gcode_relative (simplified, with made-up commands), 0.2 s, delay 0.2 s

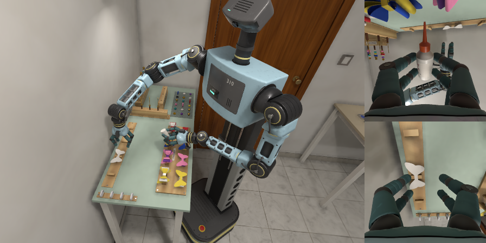R 477 -322 115, 0 0 -100, -78 63 0, 52, tips 18 -34 131, 19 34 131, -19 34 131, -19 -34 131. L 259 -207 167, 53 -79 -31, 83 56 0, 27, tips 19 21 131, 19 -23 131, -19 -22 131, -19 21 131. Base. Camera 667 486 963, -45 -61 -65, -84 54 7

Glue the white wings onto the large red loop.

T1 G91 G1 X-0.6 Y-0.5 Z0.1 A0.0 B0.0 C0.0 S52.9
T2 G91 G1 X-0.6 Y-0.9 Z0.0 A0.0 B0.0 C0.0 S12.5
M100 (base) 0.0 -0.3 -0.1
